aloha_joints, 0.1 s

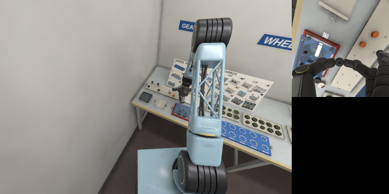R joints 8 47 -9 109 18 24 -24, 674 -161 62, 4 0 -100, 99 -10 4, 20, tips 0 -25 158, 30 111 168, 0 19 160, -30 110 168. Torso joints 600. Base. Camera 16 200 931, 63 -3 -78, -5 -100 0
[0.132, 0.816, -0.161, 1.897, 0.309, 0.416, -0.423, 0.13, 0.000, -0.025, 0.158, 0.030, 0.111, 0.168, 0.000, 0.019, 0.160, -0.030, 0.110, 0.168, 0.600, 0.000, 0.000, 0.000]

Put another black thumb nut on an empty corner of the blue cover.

[0.184, 0.793, -0.083, 1.940, 0.194, 0.388, -0.657, 0.04, 0.000, -0.024, 0.157, 0.030, 0.111, 0.168, 0.000, 0.015, 0.159, -0.030, 0.111, 0.168, 0.599, 0.000, 0.000, 0.000]
